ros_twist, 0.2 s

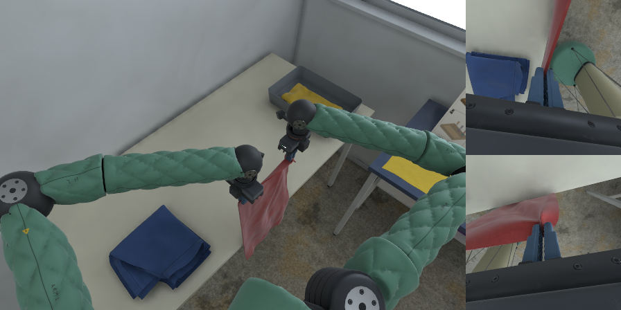R 503 -500 343, 2 0 -100, 17 -98 0, 5. L 463 -269 343, 2 0 -100, -99 -17 -2, 3. Base. Camera 95 22 1219, 48 -33 -81, -57 -82 -1

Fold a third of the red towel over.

right_twist: {linear: {x: 0.140, y: 0.025, z: -0.082}, angular: {x: 0.00, y: 0.04, z: 0.01}}
right_gripper: {position: 0.006}
left_twist: {linear: {x: 0.136, y: 0.021, z: -0.076}, angular: {x: 0.00, y: 0.04, z: 0.00}}
left_gripper: {position: 0.000}
cmd_vel: {linear: {x: 0.000, y: 0.000}, angular: {z: 0.00}}
